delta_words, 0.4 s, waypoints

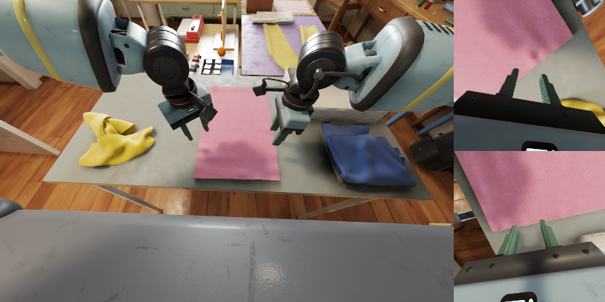R 142 352 265, -8 100 0, 4 0 100, 43. L -85 347 272, 8 100 3, -83 8 -55, 43. Base. Camera 428, 0 86 51, 100 0 0

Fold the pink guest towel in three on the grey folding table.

R right 2 down 6 away 3 tipaway 0 L down 5 away 4 tipaway 2 cw 25 B500500500
